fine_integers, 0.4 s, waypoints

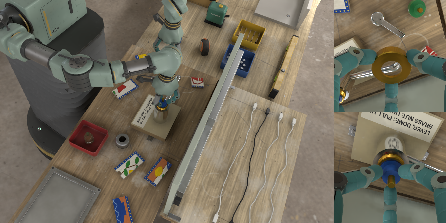R 598 -4 161, 0 0 -100, 0 100 0, 25, tips 0 -20 146, 17 10 146, -18 10 146. L 499 172 206, 0 0 -100, -23 97 0, 43, tips 0 31 146, 25 -13 146, -27 -13 145. Base. Camera 922 -616 1201, -23 47 -85, 82 56 9
59824,-395,16110,-6,-31375,13,2456,0,-1955,14579,1731,1046,14643,-1830,1043,14619,49942,17220,20647,3693,-31194,-12,4295,0,3053,14634,2500,-1319,14556,-2651,-1326,14547,0,0,0

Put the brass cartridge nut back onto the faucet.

58692,-3243,20348,0,-31387,18,7189,0,-4355,14679,3831,2246,14643,-3830,2243,14619,50694,15765,20950,4397,-31098,15,2802,0,327,13489,-117,580,13041,-54,672,13043,-3,3,0
